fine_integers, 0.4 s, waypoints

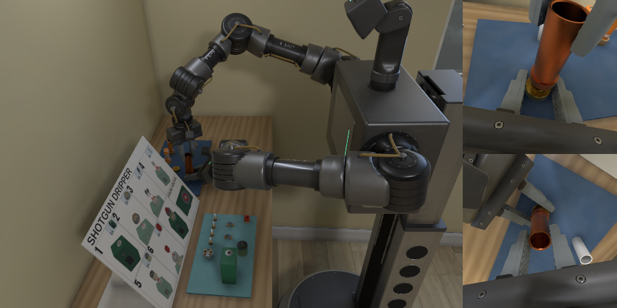R 601 -172 111, 0 0 -100, 81 59 0, 26. L 600 -171 28, 84 -27 -47, -31 -95 0, 33. Base. Camera 363 850 854, 7 -81 -58, -100 -5 -4
60125,-17177,11146,14153,28003,39,2650,59959,-17068,2766,25286,-4092,15261,3289,0,0,0

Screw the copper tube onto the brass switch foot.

60249,-17132,10436,14213,28031,5,2134,59959,-17093,2752,25268,-4098,15243,2900,1,0,-1
